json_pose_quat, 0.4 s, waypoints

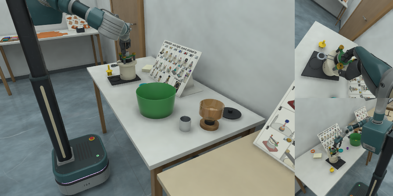R 449 4 958, 3 9 -100, 31 95 9, 30, tips 15 24 124, 24 69 125, 6 69 125, -10 41 65, -21 40 59. Base. Camera 29 -1288 1333, 36 80 -48, 90 -43 -4
{"arm": {"position": [0.449, 0.004, 0.958], "rotation": [0.007, 0.155, 0.987, 0.046], "gripper": 0.030, "thumb": [0.015, 0.024, 0.124], "index": [0.024, 0.069, 0.125], "middle": [0.006, 0.069, 0.125], "ring": [-0.010, 0.041, 0.065], "little": [-0.021, 0.040, 0.059]}, "base": [0.000, 0.000, 0.000]}

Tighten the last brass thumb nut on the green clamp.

{"arm": {"position": [0.451, 0.005, 0.960], "rotation": [-0.016, -0.168, 0.984, 0.052], "ring": [-0.010, 0.040, 0.065]}}
